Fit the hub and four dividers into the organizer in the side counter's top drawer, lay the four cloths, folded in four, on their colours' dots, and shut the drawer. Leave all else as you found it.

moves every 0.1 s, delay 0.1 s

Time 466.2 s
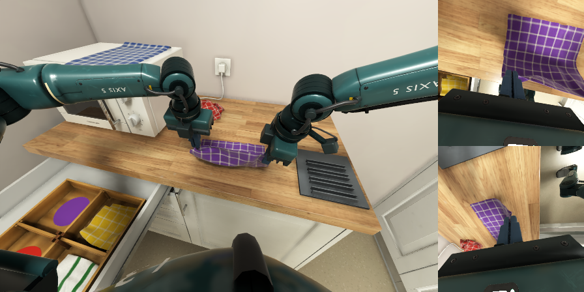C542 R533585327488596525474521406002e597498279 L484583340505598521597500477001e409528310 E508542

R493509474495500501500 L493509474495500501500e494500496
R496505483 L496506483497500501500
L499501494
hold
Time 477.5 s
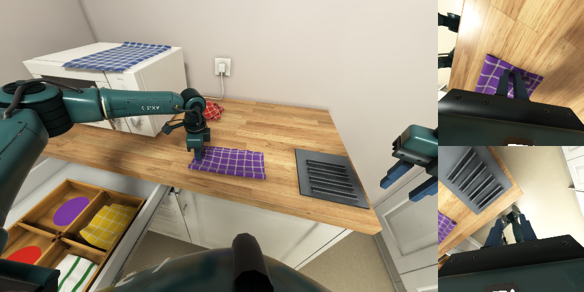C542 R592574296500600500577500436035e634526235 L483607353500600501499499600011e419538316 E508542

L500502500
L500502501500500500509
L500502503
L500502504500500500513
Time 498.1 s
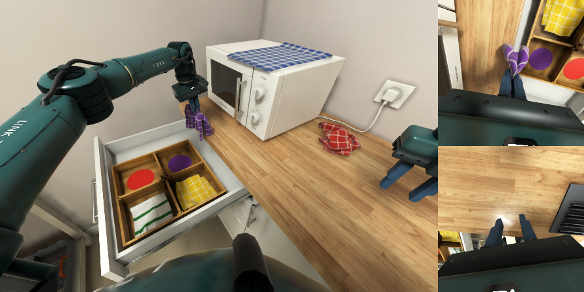C542 R592574296500600500577500436035e634526234 L481584392515598509416518449004e439533320 E508542

hold
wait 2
L501499500
hold
hold
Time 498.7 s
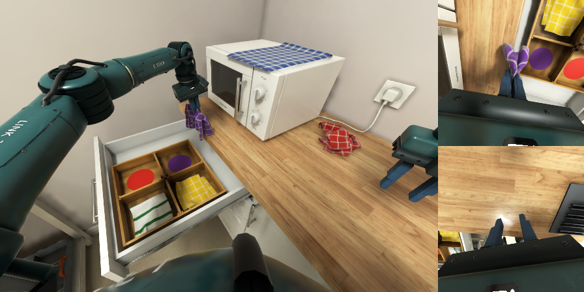C542 R592574296500600500577500436035e634526234 L481584392515598509416517449004e439533320 E508542

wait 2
L499505499500499499500
L499511499501499498500
L498518499502500497500
L497523499502500497500
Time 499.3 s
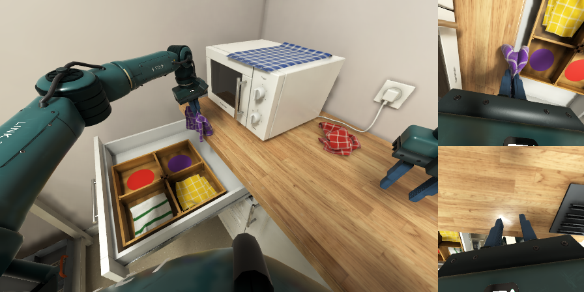C542 R592574296500600500577500436035e634526234 L481587392516598510416519449004e437534320 E508542

L497524498502500497500
L497524498502500496500
L497524498502500496500
L497525498502500496500
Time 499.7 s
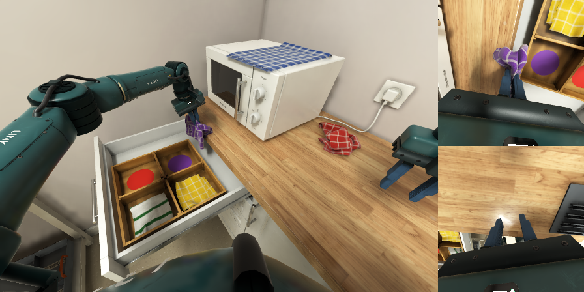C542 R592574296500600500577500436035e634526234 L479599391522597513417525450004e429541319 E508542

L498523499502500497500
L497523498502500497500
L494522496
L491521494501500498500
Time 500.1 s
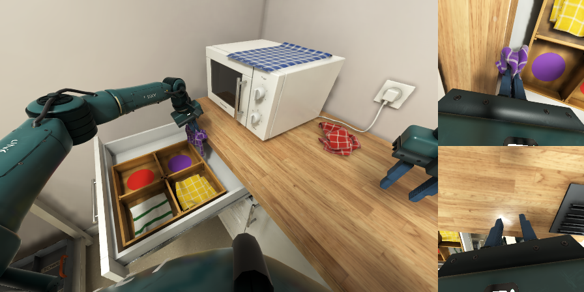C542 R592574296500600500577500436035e634526234 L478608390525595515418530450004e426545318 E508542

L488520493
L487519492
L486518491
L486519491
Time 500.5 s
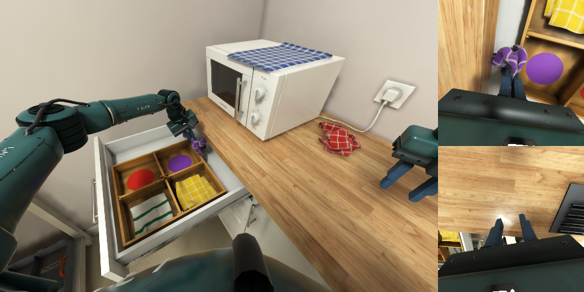C542 R592574296500600500577500436035e634526234 L472617387527595516419531451004e418549315 E508542

L486519491
L486519491
L486518492501500499500
L487518492501500498500
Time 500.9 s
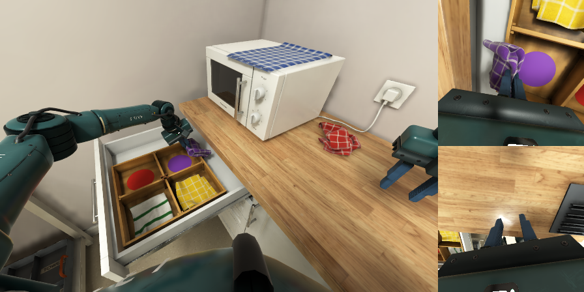C542 R592574296500600500577500436035e634526234 L467624383527595516419531451004e414552313 E508542

L486517492502500497500
L487517491502500496500
L487516492503500495500
L489513493504500494500e484504490
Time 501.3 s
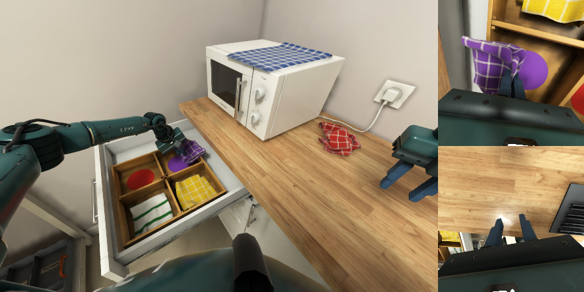C542 R592574296500600500577500436035e634526234 L461632380532593519421538452004e406556308 E508542

L489510493505500492500e480505485
L490506494506500489500
L491504494507500488500
L492502494507500488500
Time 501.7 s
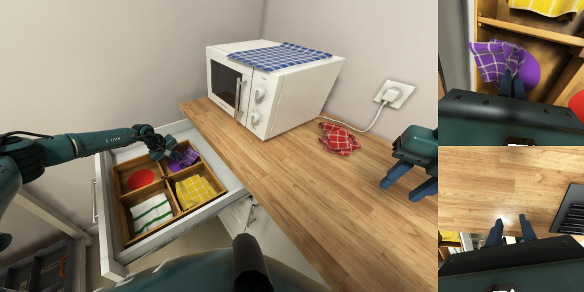C542 R592574296500600500577500436035e634526234 L457636377543586526426550455004e400559303 E508542

L492501494507501488500
L491501495507501489500
L493501496505500491500
L495500497504500493500
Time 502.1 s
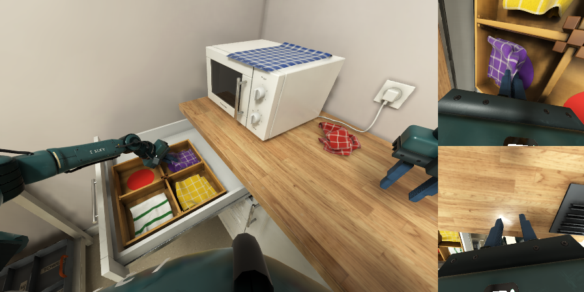C542 R592574296500600500577500436035e634526234 L453636375557574534436567461004e392564294 E508542

hold
hold
hold
hold
L499500499501500499500
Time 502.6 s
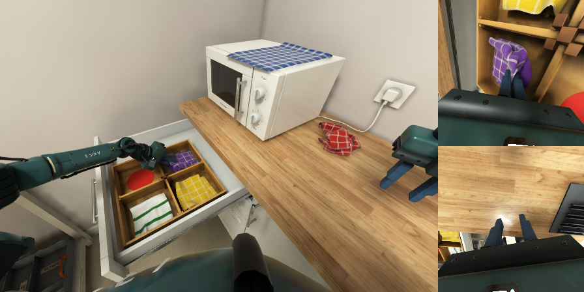C542 R592574296500600500577500436035e634526234 L452636375560572536438569463004e391565292 E508542

hold
L498501499501500499500
L500500500500500499500
L500500500
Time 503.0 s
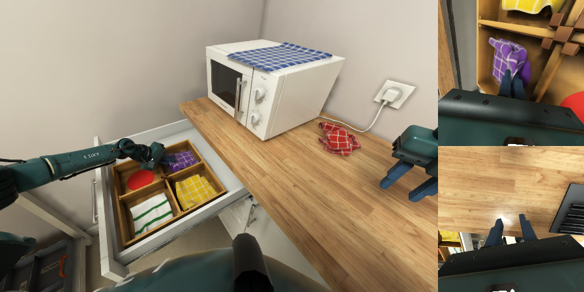C542 R592574296500600500577500436035e634526234 L452636374560571537439571464004e390566292 E508542

hold
hold
L500500500500500500510
L501499500500500500507
L501498501
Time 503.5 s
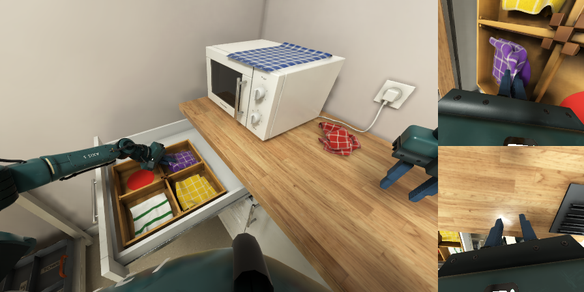C542 R592574296500600500577500436035e634526234 L452636374561571536440571463009e390566292 E508542

L501498501500500500505
L501499501
L501499500
L501499500
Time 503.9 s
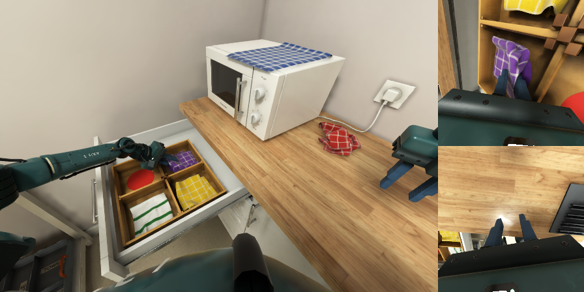C542 R592574296500600500577500436035e634526234 L452635375561571536440571463016e390565292 E508542

hold
hold
L500500500
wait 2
L497497498
L494494497
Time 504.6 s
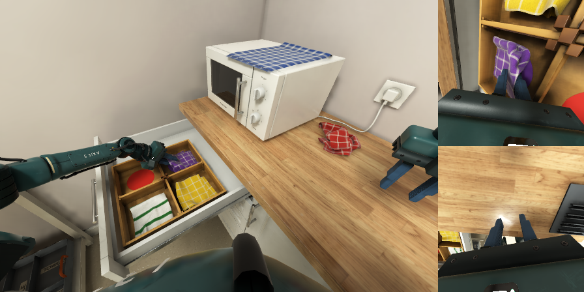C542 R592574296500600500577500436035e634526234 L452635375561571536439571463016e390565292 E508542

L492490495
L490488494
L489487494
L490486494499500501500
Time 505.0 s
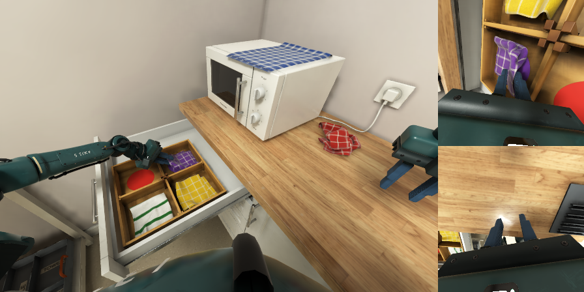C542 R592574296500600500577500436035e634526234 L448631372560571537439571463016e387563289 E508542

L490486494499500502500
L490486494499500502500
L490486494499500502500
L492487494498500503500
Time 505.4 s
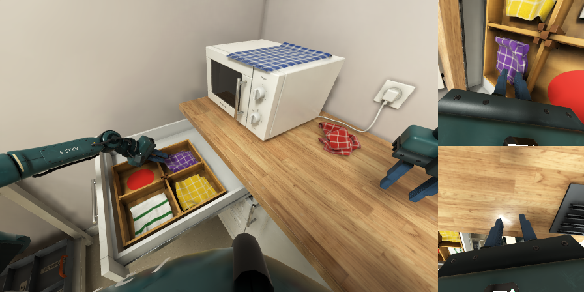C542 R592574296500600500577500436035e634526234 L444624370558573536437568462016e382557285 E508542

L496487497496500506500
L501488499494500508500
L504489501494500510500
L504490501493500511500
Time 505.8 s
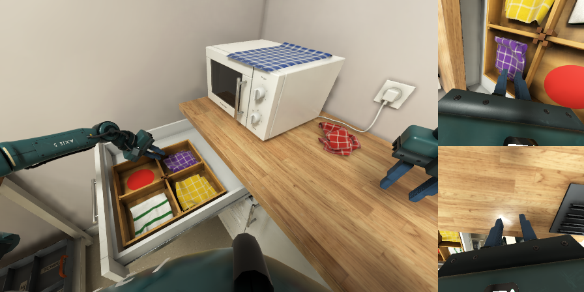C542 R592574296500600500577500436035e634526234 L443619369552580531432560458016e382554286 E508542

L504490502493500511500
L504490502493500511500
L505489502494500512500
L504489501494500511500
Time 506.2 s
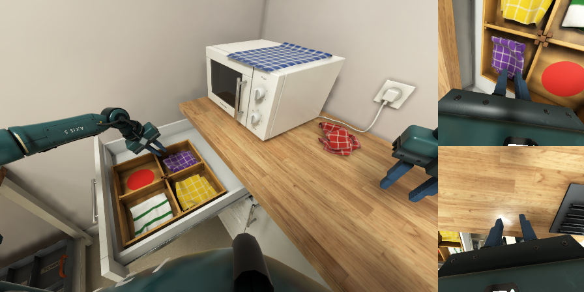C542 R592574296500600500577500436035e634526234 L445614369536591521422542453016e387550294 E508542

L503491501495499509500
L502493501496499506500
L501497500498500503500
hold
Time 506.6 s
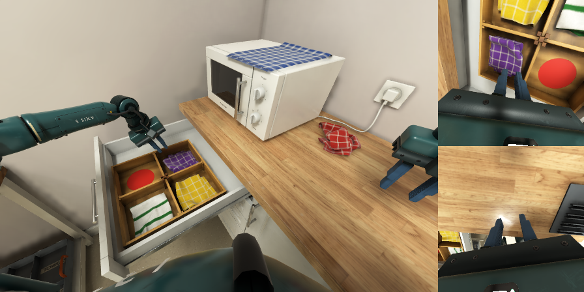C542 R592574296500600500577500436035e634526234 L446612369527595516419531450016e391548298 E508542

hold
hold
hold
L505504500499500502508
L510508500497500505519
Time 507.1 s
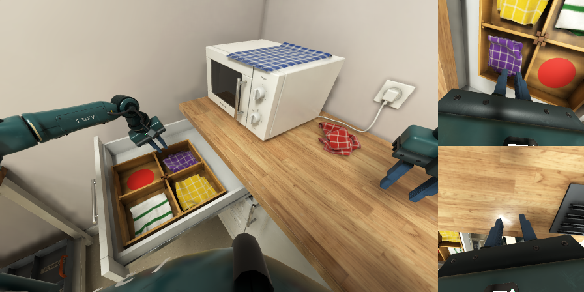C542 R592574296500600500577500436035e634526234 L446612369526595516419531451016e391548298 E508542

L516513500495500507500e520497518
L519515500495500509521e525499521
L520516500495500510500
L520517500494500510514
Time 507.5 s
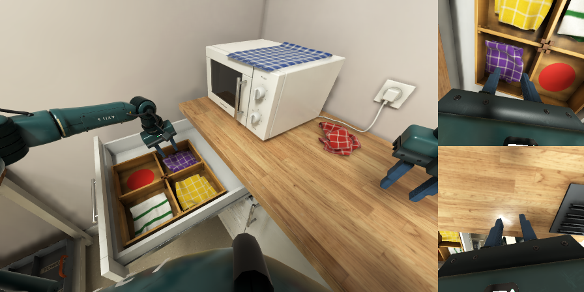C542 R592574296500600500577500436035e634525234 L454618369514599509416516449046e401547306 E508542

L520517500494500509500
L519517500495500509506
L515520500496500507500
L511524500498500504500
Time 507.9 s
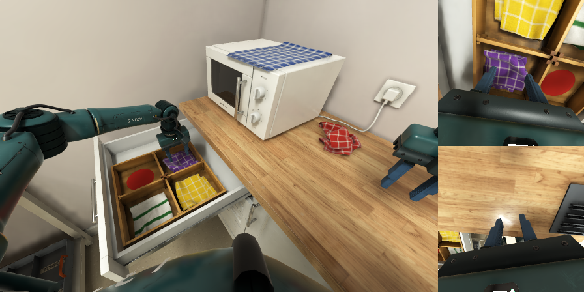C542 R592573296500600500577500436035e634525234 L461624369502600501414503448061e411549312 E508542

L506527500
L504526499500500500500
L503521500
L502514500
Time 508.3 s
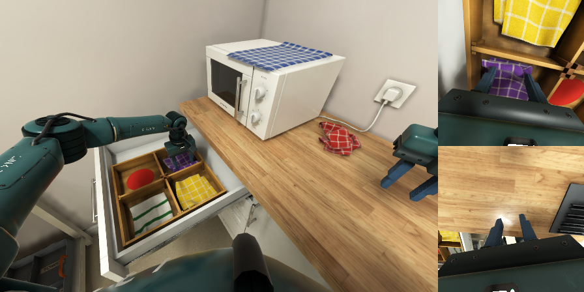C542 R592573296500600500577500436035e634525234 L464636369500600500415500448061e419556314 E508542

L501507500
hold
hold
hold
L500504500
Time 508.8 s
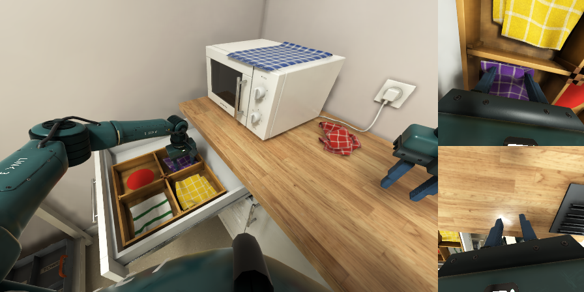C542 R592574296500600500577500436035e634525234 L464638369500600500415500448061e420557314 E508542

L500510500
L501513500
L500509500
L500506500
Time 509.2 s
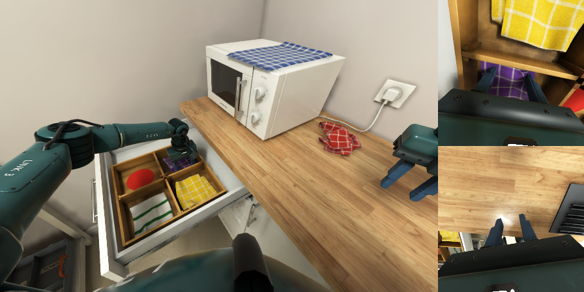C542 R592574296500600500577500436035e634525235 L465641369500600500415500448061e421559314 E508542

L500506500
hold
hold
L499505499
L497505498
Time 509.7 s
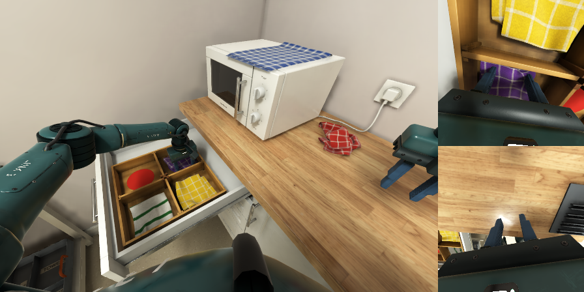C542 R592574296500600500577500436035e634525235 L465641370500600500415500448061e421559315 E508542

L495505497
L494505496
hold
hold
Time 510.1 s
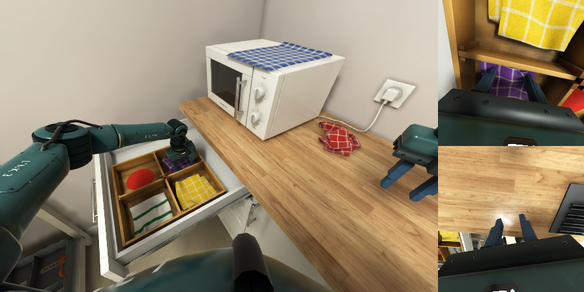C542 R592574296500600500577500436035e634525235 L463641369500600501415500448061e419559314 E508542

hold
L497496498
L497486498
L497473499499501500497
L495464500499503500495
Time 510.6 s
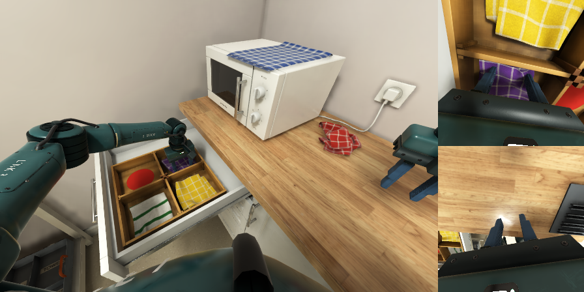C542 R592573296500600500577500436035e634525234 L463638368500600500414500448061e417555313 E508542

L491460500500505500500
L486462500500506500496
L484462500500506500500
L486465500499506500500
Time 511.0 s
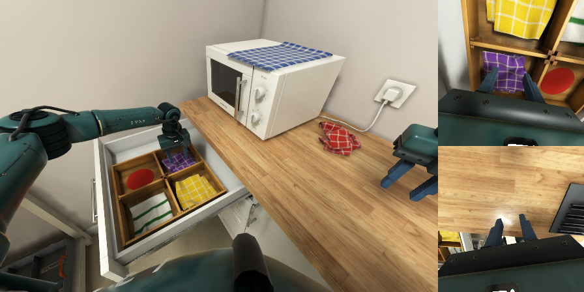C542 R592573296500600500577500436035e634525234 L458621368500600500411500455052e410547312 E508542

L489471500499505500500
L492480500500504500500
L495490500
L498497500500500500497
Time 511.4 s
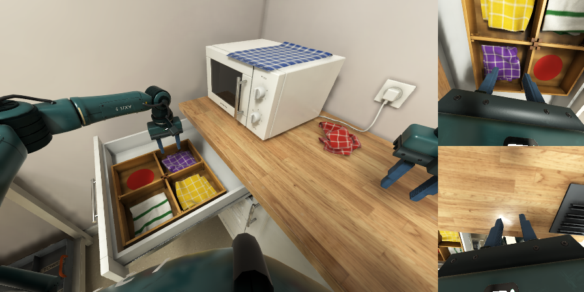C542 R592573296500600500577500436035e634525235 L454610368500600500408500461052e406544310 E508542

L500500500499500500497
hold
L501501500500500500500
hold
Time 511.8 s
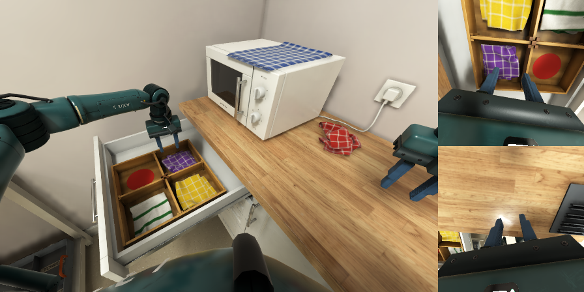C542 R592573296500600500577500436035e634525234 L453610368500600499408500461049e407544310 E508542

hold
hold
R501501505500503500500 L500497497500504500500
R502502511500507500500 L500494495500509500500
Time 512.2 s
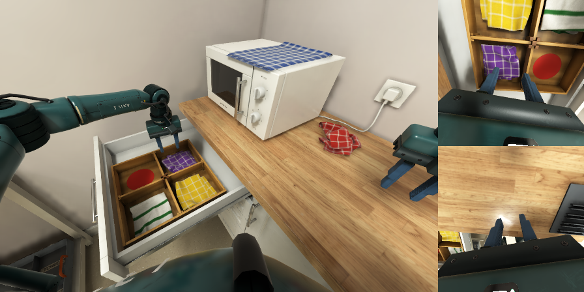C542 R592574296500600500577500436035e634525234 L454610368500600499408500461049e407544310 E508542

R502502516500510500500 L499490493500514500500
R503502520500512500500 L499488491500518500497
R503503522500513500500 L499488489500519500500e492491496
R503503523500514500497 L499488489500520500497
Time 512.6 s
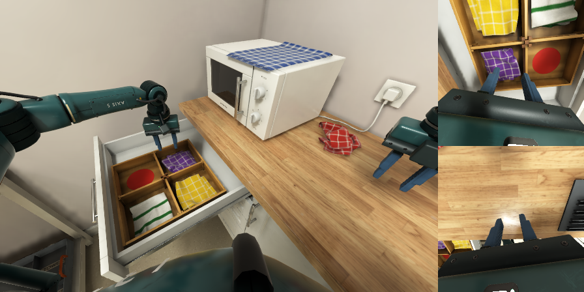C542 R594575305500600500564500423035e632522241 L453605364500600500401500486046e403541308 E508542

R503503522500514500500 L499487489500520500500
R503503522501513500500 L500488490499519500500
R503503522501513500500 L500487490499519500500
R504503522501513500500e493492515 L499487490500520500497
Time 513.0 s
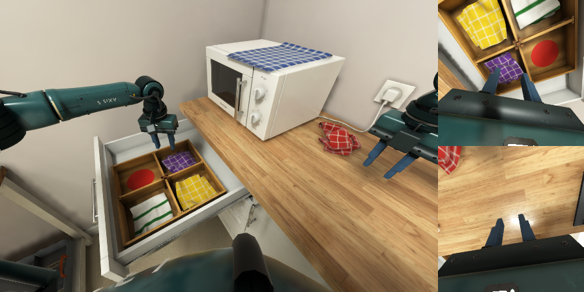C542 R595576313500600500550500413032e630520247 L453601360500600500401500512044e401539306 E508542

R503503522500513500500 L499488489500520500500
R503503522500514500500 L499488490500519500500
R503503522500514500500 L500488490499519500500
R503503522501513500497 L500488490499519500497
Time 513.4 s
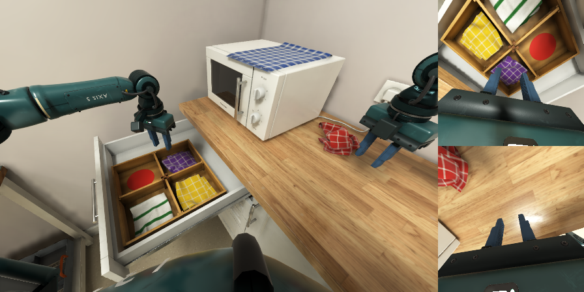C542 R597578323500600499531499405032e627517254 L453596355500600501408500540041e398537304 E508542

R503503522501513500500 L499488491500519500500
R504504522500514500500 L499487491500519500500
R504505522500514500500 L500488491500519500500
R503508522500513500500 L500488491499520500500
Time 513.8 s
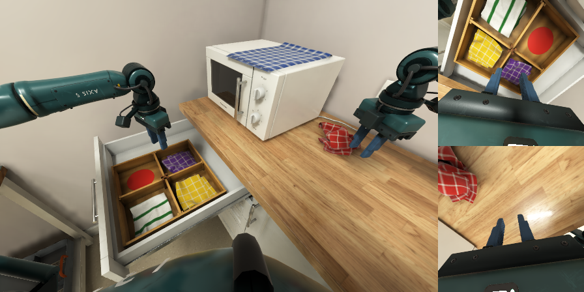C542 R598580333500600499509499400029e622517263 L452590351500600501426500567038e395535302 E508542

R503509521501513500500 L499488492499520500500
R503509521501514499500e488499518 L499488492500519500496
R504509521500514499500 L499488491500519500500
R503509522500513500500 L499488491500520500500
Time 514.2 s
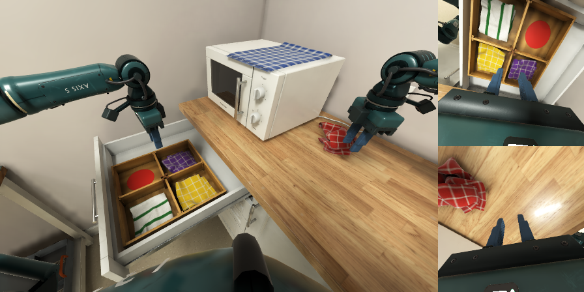C542 R599583341500600500491500400029e619517269 L452585348500600501445500584034e393534300 E508542

R503510521500513500500 L500489492500519500500
R503509522501514500500 L500488491499519500500
R504509522501514500500 L499488491499519500500e498493497
R504509521501513500500 L499488492500520500497
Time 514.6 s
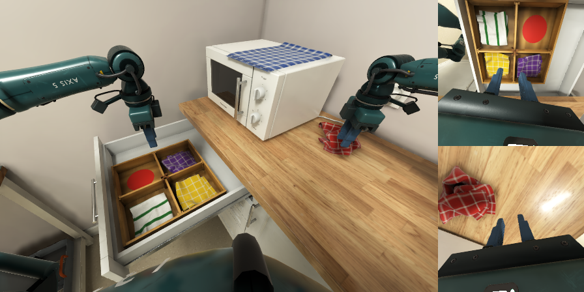C542 R601587351500600500469500405029e612520278 L452580343500600500474500597034e391532298 E508542

R503509521500513500500 L500488492500520500500
R503508521500513500500 L500489491499518500500
R502507517500511500500 L500491493500515501500
R502505511501507500500 L499494496500510501500
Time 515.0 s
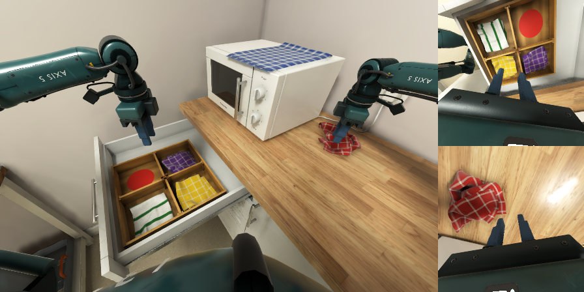C542 R603591359500600499454499411029e607523284 L452575340500600500498500600031e390531297 E508542

R501503506 L500496498500505500500
L500499499
R500500500500500499500
hold
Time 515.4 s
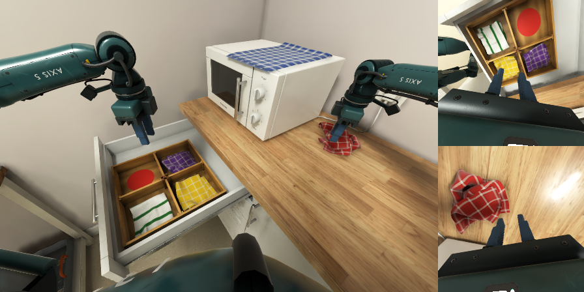C542 R603592361500600500450500414029e604525287 L452574339500600500505500600031e390531297 E508542

L500500500
R500501500500501500503
R500505499500502500500
R499510497500504500504
R499516496500506500500
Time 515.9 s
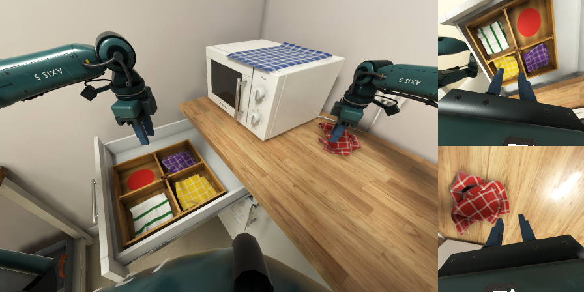C542 R603593361500600500448500415034e605526287 L451574339500600500505500600031e390531297 E508542

R498520495500507500500
R498523496500506501500
R499521497500504501500
R499517498500503500500
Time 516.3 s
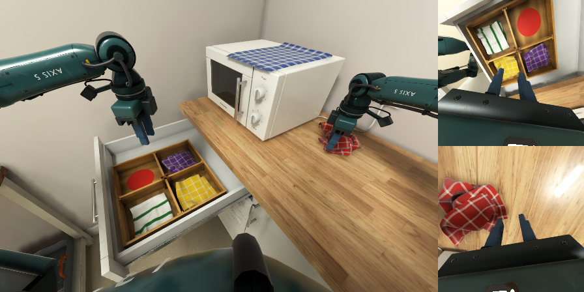C542 R602600359500600500441500419034e606528286 L451574339500600500505500600031e390531297 E508542

R500512500
R500506500
hold
R500500500
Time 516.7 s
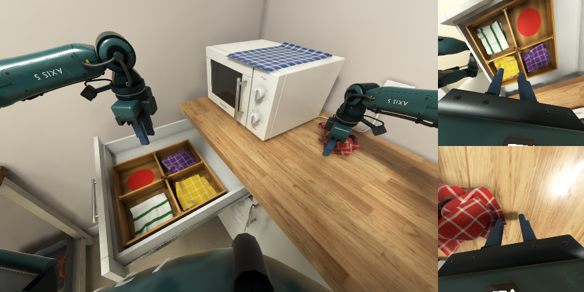C542 R602606359500600500439500421034e606531287 L451574339500600500505500600031e390531297 E508542

hold
R500501500
R500506500
R500511500
R500510500
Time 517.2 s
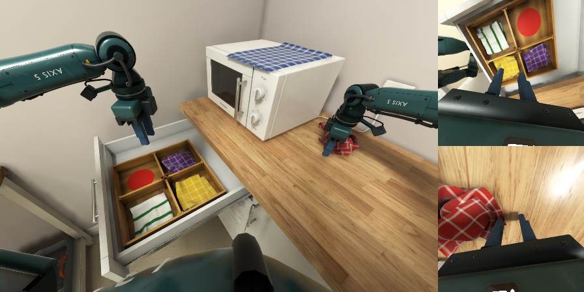C542 R602607359500600500439500421034e606531287 L451574339500600500505500600031e390531297 E508542

R500505500
R500504500
hold
R500503500
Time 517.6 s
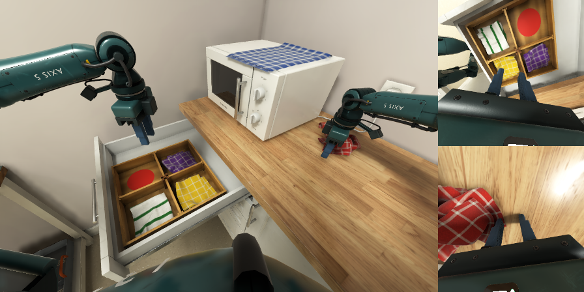C542 R602609359500600501439501421033e606532287 L452574339500600500505500600031e390531297 E508542

R499503499
R497503496
R495503493
R493503489
R491503486
